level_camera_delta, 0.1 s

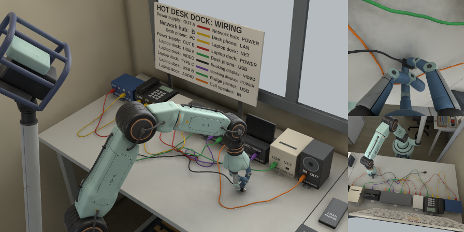R 157 1153 1170, 10 99 -8, 71 -13 -69, 18, tips 0 29 102, 11 4 147, -10 4 147. Base. Camera 1179, -4 58 81, 100 7 0

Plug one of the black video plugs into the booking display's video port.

R500500499500508500485t500500501i483499492m517497491
